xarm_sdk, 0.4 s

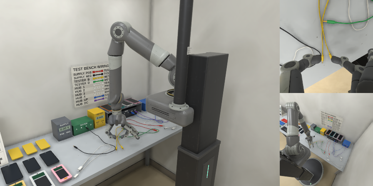R 374 185 58, -3 -3 -100, -63 -77 4, 27, tips 0 -26 158, 30 124 157, 0 24 160, -30 125 157. Base. Camera -559 854 721, 71 -64 -30, -67 -74 1
arm.set_servo_cartesian([374.1, 185.3, 57.9, 177.5, 0.4, -39.3])
arm.set_gripper_position(152)
arm.move_thumb(0.0, -26.5, 157.9)
arm.move_index(30.3, 124.3, 156.8)
arm.move_middle(0.0, 24.0, 159.7)
arm.move_ring(-30.3, 124.8, 156.7)
base.move(0.0, 0.0, 0.0)

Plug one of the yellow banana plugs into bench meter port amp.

arm.set_servo_cartesian([356.6, 179.9, 50.4, 177.3, 0.1, -34.2])
arm.set_gripper_position(153)
arm.move_thumb(0.0, -26.4, 158.0)
arm.move_index(30.3, 124.6, 157.3)
arm.move_middle(0.0, 24.1, 159.6)
arm.move_ring(-30.3, 124.9, 156.6)
